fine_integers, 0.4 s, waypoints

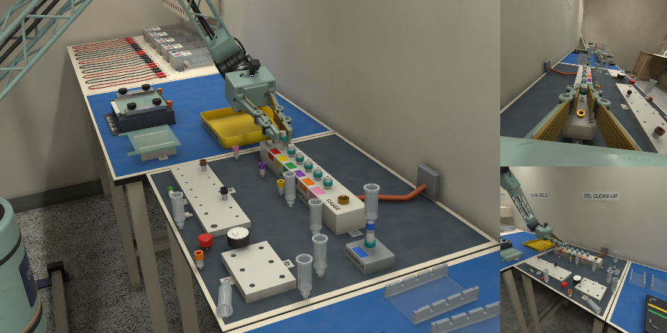R 778 -59 91, 1 -96 -27, -100 -1 0, 18. Base. Camera 307 -1204 600, 29 85 -44, 93 -35 -7
77814,-5937,9070,14125,-14074,10741,1820,0,0,0

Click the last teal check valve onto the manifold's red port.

77821,-5865,8493,14122,-14082,10705,0,-4,-13,0
